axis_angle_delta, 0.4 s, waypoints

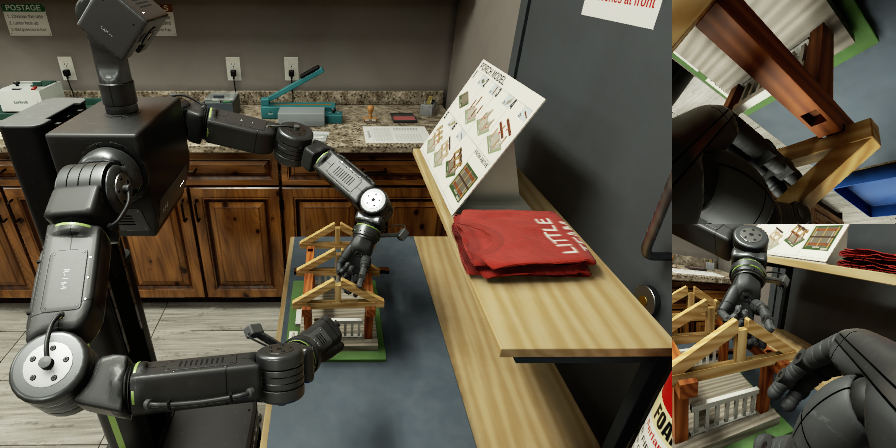R 444 -284 208, -15 63 -76, 76 56 32, 25, tips 12 21 104, 20 58 105, 5 58 105, -8 34 56, -18 33 50. L 529 -126 201, -8 -99 -15, 47 -17 86, 13, tips 11 -25 106, 17 -51 108, 3 -51 106, -8 -34 56, -18 -33 50. Base. Camera 481 -918 812, 0 87 -50, 100 0 0

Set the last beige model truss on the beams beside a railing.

right position: 0.0 0.0 0.0; gripper: 2.5; thumb: 0.0 0.0 0.0; middle: 0.0 0.0 0.0; ring: -0.1 0.0 0.0; little: 0.0 0.0 0.0
left position: 0.0 0.2 0.0; rotation: 0.94 0.18 -0.29 0.2; gripper: 1.6; thumb: 0.0 0.3 0.0; index: -0.1 -0.3 0.0; middle: 0.0 -0.2 0.0; ring: 0.0 0.0 -0.1; little: 0.0 0.0 0.0
base: 0.0 0.0 0.0
